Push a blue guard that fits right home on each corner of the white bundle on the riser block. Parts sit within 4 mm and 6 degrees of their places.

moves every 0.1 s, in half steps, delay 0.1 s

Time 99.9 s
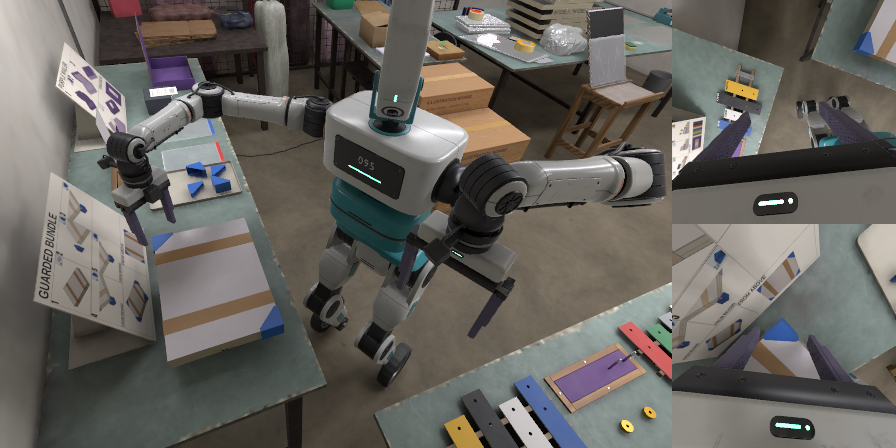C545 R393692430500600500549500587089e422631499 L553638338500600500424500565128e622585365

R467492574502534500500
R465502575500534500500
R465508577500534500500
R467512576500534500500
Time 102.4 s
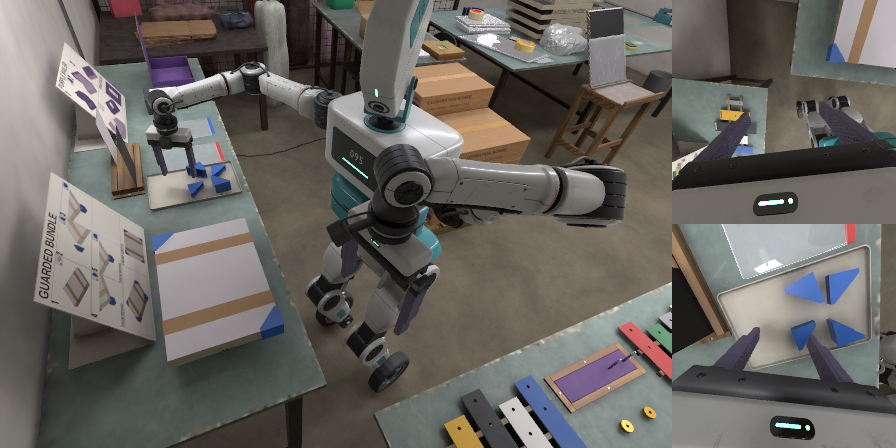C545 R382711518500600500600500493089e446637551 L522638342500600500442500582128e599585353

B500500460
L502500500 B500500475
R500500496
R498500496 L504500498
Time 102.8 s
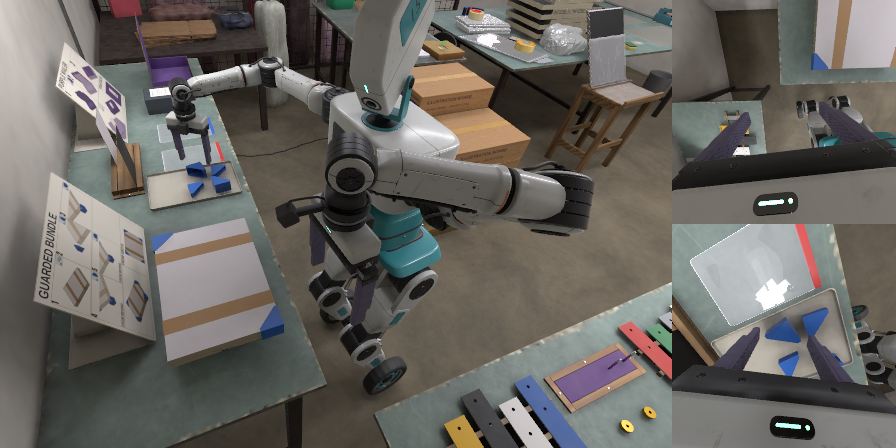C545 R389711537500600500598500482089e458637565 L509638346500600500451500587128e584585348

hold
hold
hold
R500514500
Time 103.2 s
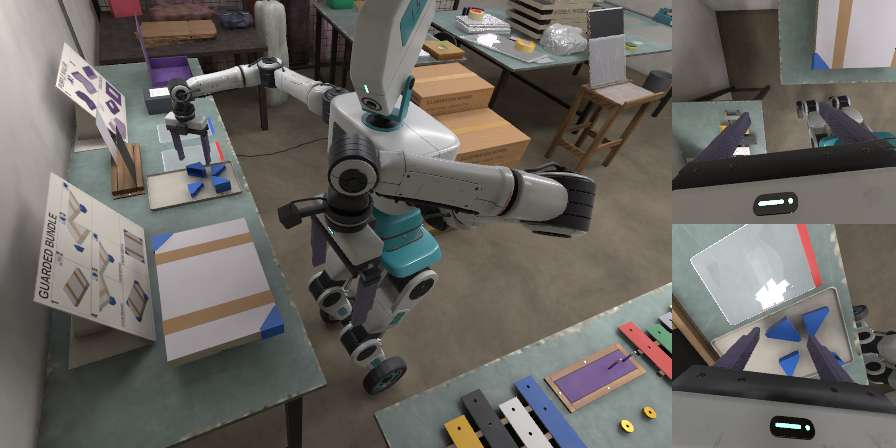C545 R388711536500600500598500483089e458638564 L510638346500600500451500587128e584585347

R500528500
R500534500
R500534500
R502528500
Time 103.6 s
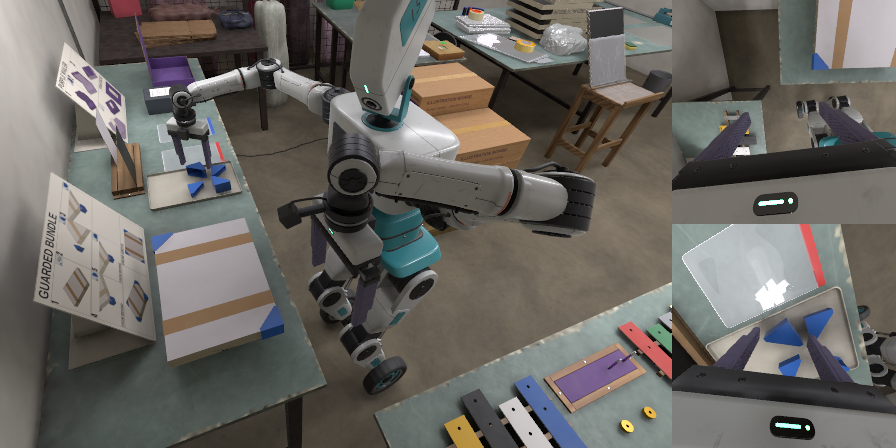C545 R388717536500600500598500483089e457639564 L510638346500600500451500587128e584585347

R500518498
R500510498
hold
hold
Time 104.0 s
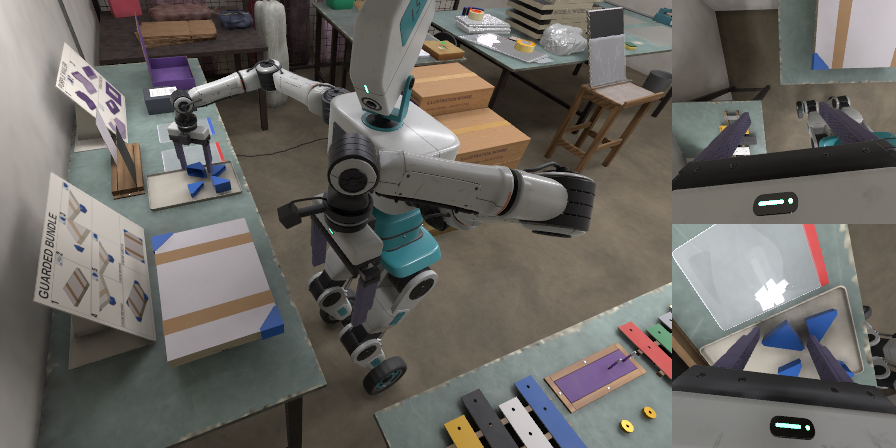C545 R388721536500600500598500483089e457639563 L510638346500600500451500587128e584585347

R500498500500500500460
R500500500500500500460
R500500500500500500460
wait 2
R500500500500500500490
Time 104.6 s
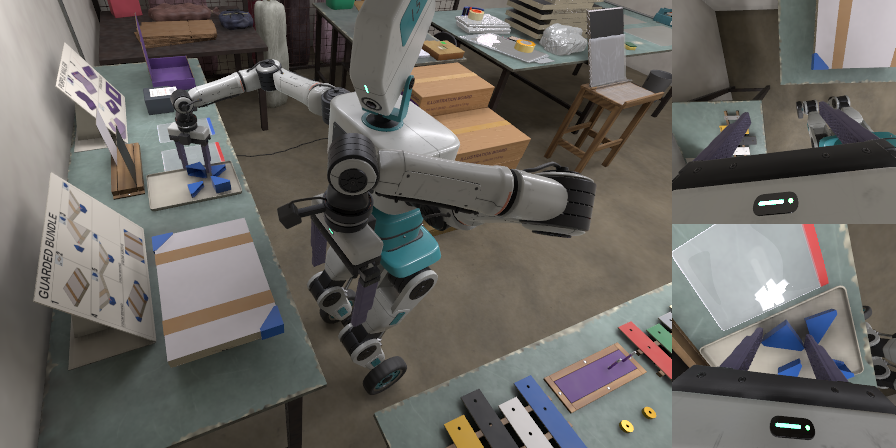C545 R388721536500600500598500483077e457639563 L510638346500600500451500587128e584585347

R500500500500500500490
R500500500500500500490
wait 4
R500470500500502500500
R504440494
R520432475500502500500
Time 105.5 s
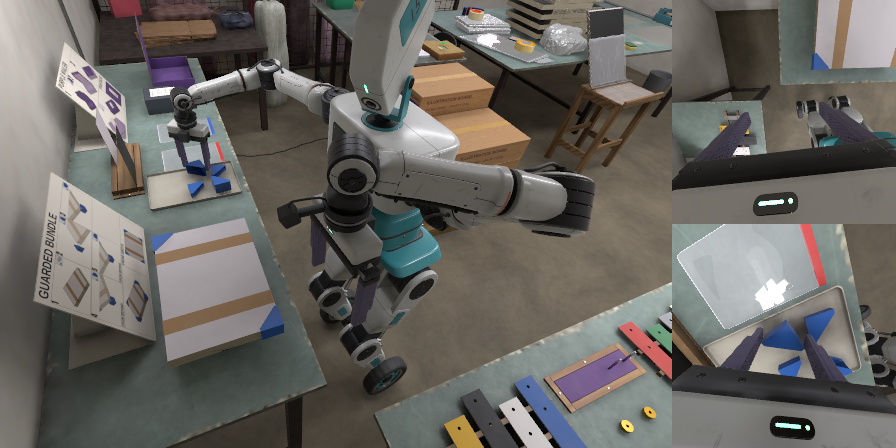C545 R388716535500600500598500482077e457639564 L510638346500600500451500587128e584585347

R539442455500506498500
R556460436500506498500
R565476423500506498500
R569488419500506500500
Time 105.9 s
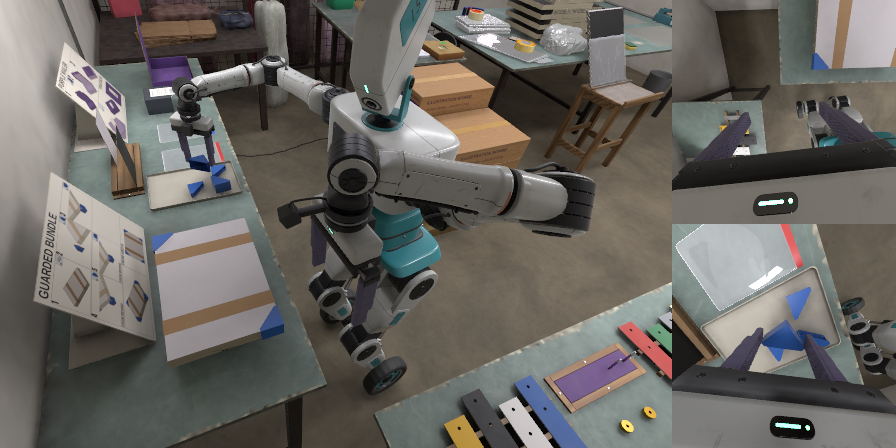C545 R398705524500600500598500478077e460637566 L510638346500600500451500587128e584585347

R568494417500506498500
R568498417500506498500
R568502415498508498500
R568502417498508498500e479494479 Le500500500
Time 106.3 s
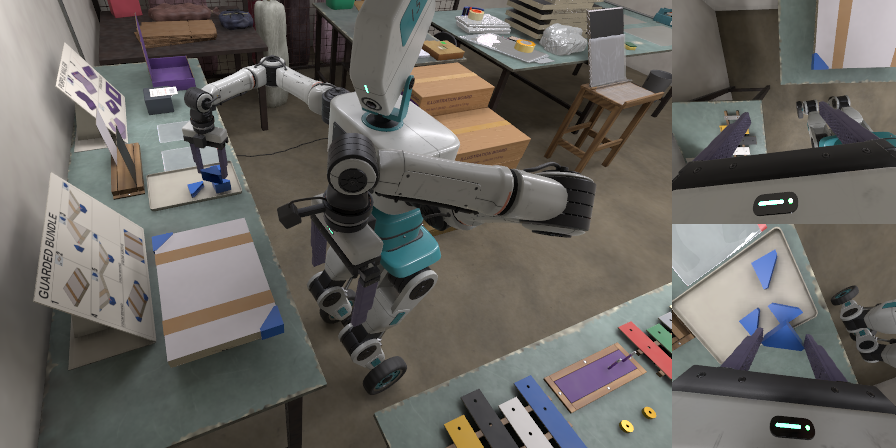C545 R413704505499600501596501473077e459637565 L510638346500600500451500587128e584585347

R568500417498506498500e474492472
R568500417500506500500e467496464
R570500417500506500500e463498454
R570500417498506498500e462496446
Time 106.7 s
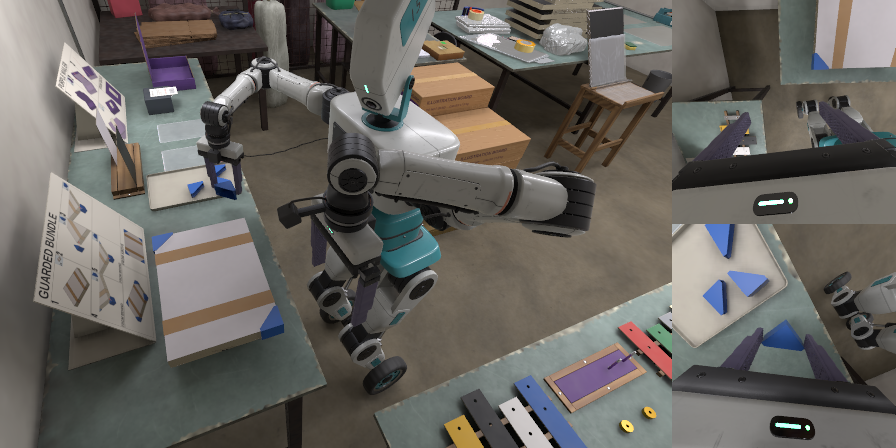C545 R429704487499600501595501468077e453636559 L510638346500600500451500587128e584585348

R569500419498506498500
R565500421500506498500
R559500428500506498500
R548500443498506500500
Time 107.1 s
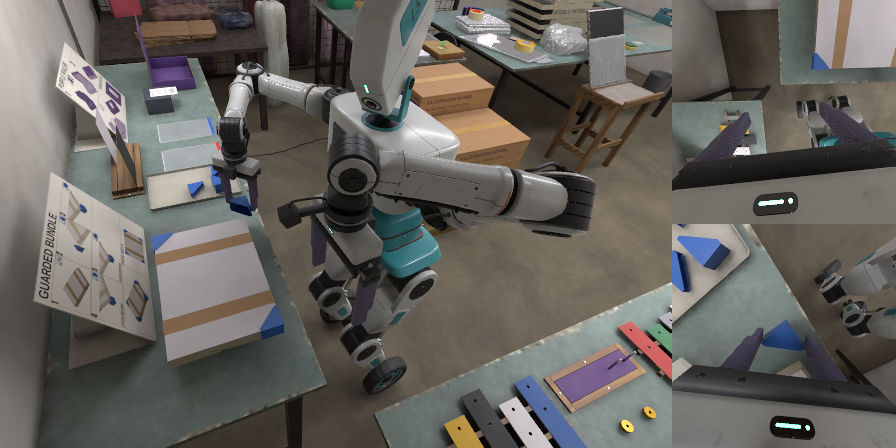C545 R443704469500600501593500464077e444636545 L510638346500600500451500587128e584585347

R537500457498504500500
R520500477
hold
hold
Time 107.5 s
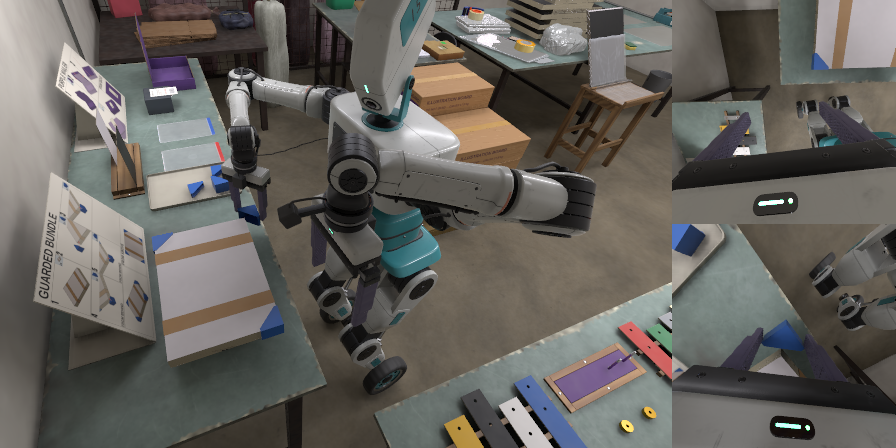C545 R450704461500600500592500462077e439636535 L510638346500600500451500587128e584585348

hold
R495500492
R493498484
R493498480
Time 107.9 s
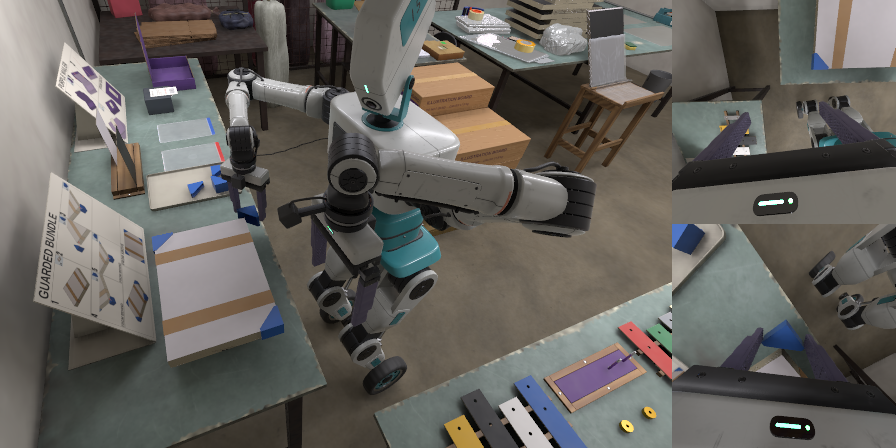C545 R449704460500600500592500462077e439636535 L510638346500600500451500587128e584585348

R491500479
R488500471
R486500465
R486500465
